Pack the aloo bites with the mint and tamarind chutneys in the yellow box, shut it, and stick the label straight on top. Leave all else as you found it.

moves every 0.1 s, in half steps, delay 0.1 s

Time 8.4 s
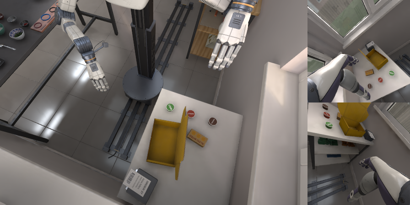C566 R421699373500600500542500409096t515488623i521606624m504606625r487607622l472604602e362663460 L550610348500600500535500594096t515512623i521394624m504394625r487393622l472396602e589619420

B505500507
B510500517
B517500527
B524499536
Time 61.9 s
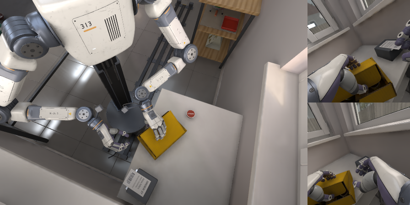C566 R462690285579561504517485403024t515527625i521567625m504566625r487567622l473569610e340645306 L495704297508592461439536571065t516494624i521415626m504413625r488413621l472418609e536661393

R490494430483466512500
R492500424477470510500 Li501500500
R494508428472476507500
R495518434468482503500
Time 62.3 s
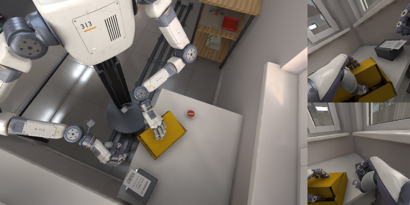C566 R460689273572568515539479410024t515527625i521567625m504566625r487567622l473569610e339633295 L495704298508591460440537571066t515495624i521415626m504413625r487413621l472418609e535662393

R498526446463486500500
R498532456460490497500
R498534466461494496500
R494536471460498493500
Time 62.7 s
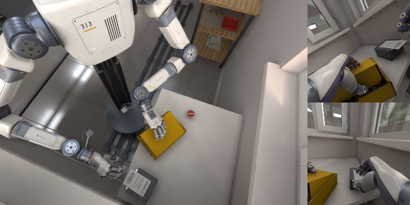C566 R459693259569572505551456426024t515527625i521567625m504566625r487567622l473569610e341643302 L495704297508591460440537571066t515495624i522415626m503413625r487413621l472418609e535662393

R492538477462500491500
R489540484462502491500
R492538487460504490500
R494536491460504490500
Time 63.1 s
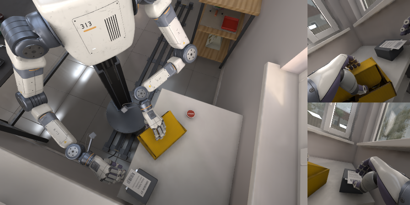C566 R458701253573567486549435442024t515527625i521567625m504566625r487567622l473569610e357668331 L495704298508591460440536571067t515495624i522415626m504413625r487413621l472418609e535662393

R498534493461502489500
R498534496461502489500e572522524
R497532498463502490500e552512504
R495528496466504489500e537506490
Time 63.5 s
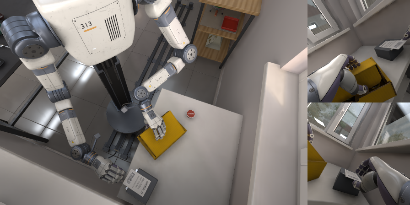C566 R457708251576557469543420459024t515527625i521567625m504566625r487567622l473569610e376677343 L495704298508591460440537571067t515495624i522415626m504413625r487413621l472418609e535662393

R494520498473504492500
R498512499484502495500
R500506500491500498500
hold
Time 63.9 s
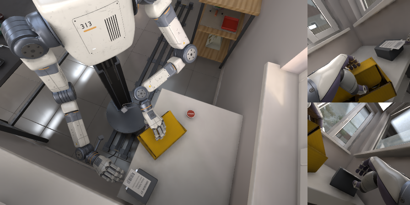C566 R456712251579543456537410478024t515527625i521567625m504566625r487567622l473569610e383678342 L495704298508591460440537571067t515495624i522415626m504413625r487413621l472418609e535662393

hold
hold
L500502500505500504500
L500502500510500507500t500498500m500502500
L499504502515500514500t500499500m500501500
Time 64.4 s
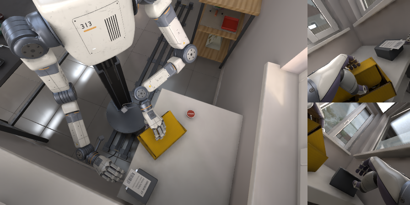C566 R456713251579542456537409480024t515527625i521567625m504566625r487567622l473569610e383678341 L495704298508592461439535571067t515496624i522415626m504412625r487413621l472418609e536662393

L496506505520500517500t500501500i500499500m500499500r500499500l500498500
L496508505520500517500t500502500i500496500m500498500r500496500l500496500e508492489
L495508506518500516500t500499500i500498500m500501500r500499500l500498500e508492489
L495508506516500515500t500502500i500497500m500499500r500498500l500497500e506494492
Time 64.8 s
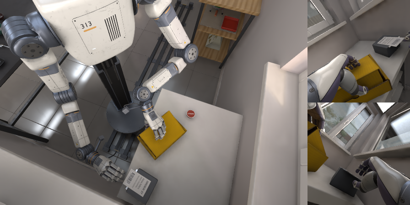C566 R456713251579542456537409479024t515527625i521567625m504566625r487567622l473569610e383678341 L494705299499596472437521574072t515498624i522413626m504409625r487411621l472416609e537660392

L495510506518500516500t500504500i500493500m500496501r500494500l501494499
L496514505521500518500r500494500l501491498
L498518503523500520500t500504500i500493500m500496501r500493500
L499516502520500517500r500497500l500496499
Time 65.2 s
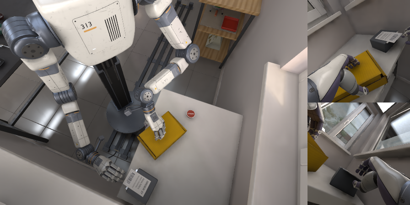C566 R456713251579542456537409479024t515527625i521567625m504566625r487567622l473569610e383678341 L493706300490598481435508576080t515501624i522408626m504404625r487406621l473411608e538659390

L500512500515500514500i499498500l499497499
L499508502510500507500l499497499
L499510502506500505500t500493501i499505500m500506501r500507500l499509502
L499504502t500487501i500511500m500513501r500513500l500511503
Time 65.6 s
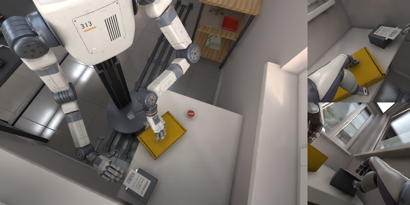C566 R456712251579542456537409480024t515527625i521567625m504566625r487567622l473569610e383678341 L492707301481598493435493576087t515504624i521403626m504401625r487402621l473404606e538658388

L499494502t500488500i500511500r500513500l500509502
L497478500t500491499i500510499m499513500r500512500l500506501
L498462499t500496500i500504500m499507500r500502500l500502500e510488490
L499464502t500497500i500502500m500502500r500503500l500503500e510486490
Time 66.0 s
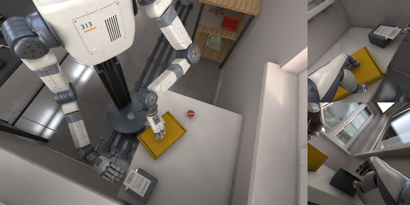C566 R456713250579542456537409479024t515527625i521567625m504566625r487567622l473569610e383678341 L492706301480598494435491576064t515492625i521413626m504412626r487415621l472414609e539658388

L500476500t500497500i500504500m500504500r500502500
L500488500i500503500m500501500
Lt500491499i500506499m500503499
Lt500498500i500501500m500501500
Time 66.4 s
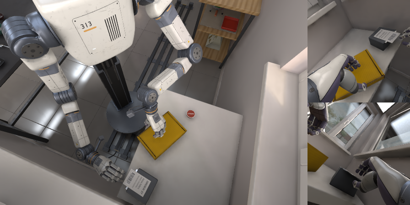C566 R456713251579542456537409479024t515527625i521567625m504566625r487567622l473569610e383678341 L492700301479598495436491576054t515487624i521419625m504418625r487419621l472418609e540656387

Lt500493500i500504500m500503500
Lt500503500i500499500
R505500496 Lt500496500i500505500m500505500r500505500l500505500
R514500491 Lt500497500m500505500
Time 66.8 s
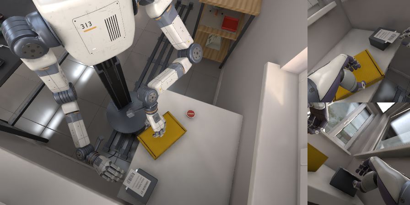C566 R456713251579542456537409479024t515527625i521567625m504566625r487567622l473569610e383678341 L492700301479598495436490576047t515483624i521422625m504421625r487420621l472418609e540656387

R525500486t500506500i500495500m500495500r500494500l500495500 Lm500505500r500505500l500505500
R532502481 Lt500497500i500504500m500505500r500505500l500505500
R533500482i500495500m500495500r500494500l500495500 Lt500497500i500504500m500505500r500505500l500505500
R529500484t500505500i500494500m500494500r500494500l500494500 Lt500497500i500504500m500505500r500505500l500505500
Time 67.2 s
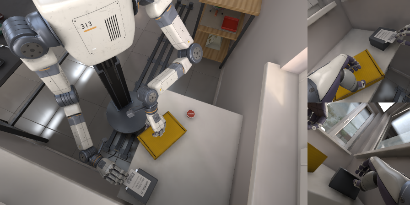C566 R461713247579542456537409480015t515532625i521563626m504562626r487562622l473565610e386678338 L492700301479598495436491576037t515479624i521428625m504427625r487427622l472425609e540656387

R520500490t500505500i500495500m500494500r500494500l500494500 Lt500496500i500504500m500505500r500505500l500505500
Rt500505500i500494500m500494500r500494500l500494500 L500500500t500496500i500504500m500505500r500505500l500505500
Rt500505500i500494500m500494500r500494500l500494500 Lt500496500i500504500m500505500r500505500l500505500
Rt500505500i500494500m500495500r500495500l500494500 Lt500496500i500504500m500505500r500505500l500505500
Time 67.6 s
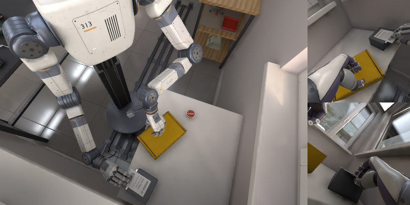C566 R465713245579542456537409479003t515537625i521556626m504555626r487555622l473558610e389678335 L492700301479598495436490576027t515474624i521433625m504433625r487433622l472431609e540656387

Rm501499499r501495500l500495500 Lt500496500i500504500m500505500r500505500l500505500
Rt500505498i499497499m501498499r501496500l500495499 Lt499496500i500504500m500505500r500505500l500505500
Rt501510496i499496498m501497498r501498499 Lt499496500i500504500m500505500r500505500l500505500
Rr500497499 Lt500496500i500504500m500505500r500505500l500505500
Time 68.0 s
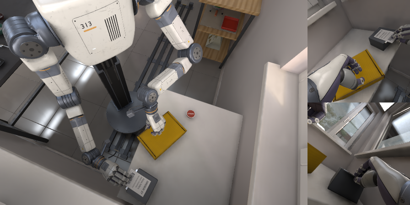C566 R464712246579542456537409480000t515539625i521554626m504554626r487551623l472552610e389678335 L492700301479598495436491576018t515470624i521437625m504439625r487438622l472437609e540656387

Rt501510497i500494498m500495499l500498500 Lt500495500i500505500m500505500r500505500l500505500
Rm500495498r500497499 Lt500495500i500505500m500505500r500505500l500505500
Rr501496498 Lt500495500i500505500m500505500r500505500l500505500
Rm500496498 Lt500495500i500505500m500505500r500505500l500504500
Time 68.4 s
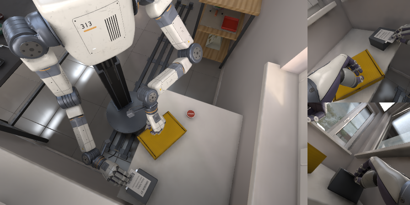C566 R464712246579542455537409480000t515540625i521553626m504553626r487551623l472549609e389678335 L492700301479598495436491576005t515464624i521443625m504446625r487445622l472444609e540656387

Lt500495500i500505500
Lt500495500i500505500
Re491498496 Lt500497499i500502499m500501499
Re475496486 Lt501492497i500505498m500502499
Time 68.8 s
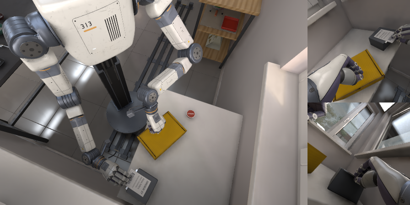C566 R464712246579542455537409480000t515540625i521553626m504553626r487551622l472549609e389678335 L492700301479598495436491576000t515460625i521447626m504450625r487449622l472447609e540656387

Re463494480 Lt501491497i500505498
Re458492473 Lt500495499i500503499m500501500
Re459488472
Re461486469
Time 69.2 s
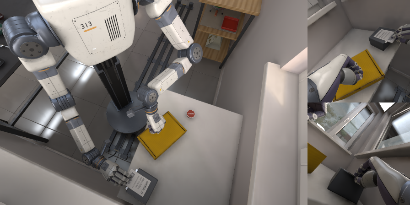C566 R464712246579542455537409480000t515540625i521553626m504553626r487551622l472549609e383677331 L492700301479598495436491576000t515458624i521448626m504450625r487450622l472447609e540656387

Re464486468
Re467486468
Re468484466
Re472482464
